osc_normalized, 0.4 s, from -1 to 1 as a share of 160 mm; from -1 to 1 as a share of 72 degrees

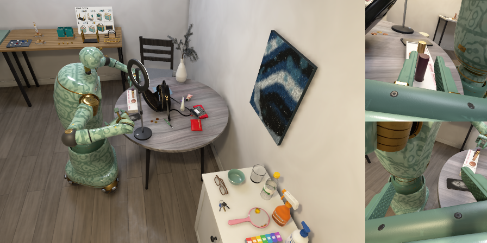R 253 -351 295, -30 88 -37, 86 42 30, 110. L 441 255 95, -27 -96 0, -96 27 0, 29. Base. Camera 279 -1529 1306, 25 69 -68, 95 -29 5

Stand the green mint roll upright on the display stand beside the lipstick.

[0.000, 0.000, 0.000, 0.000, 0.000, 0.000, -1.00, 0.004, 0.006, 0.089, 0.050, 0.007, 0.014, 0.58, 0.000, 0.000, 0.000]
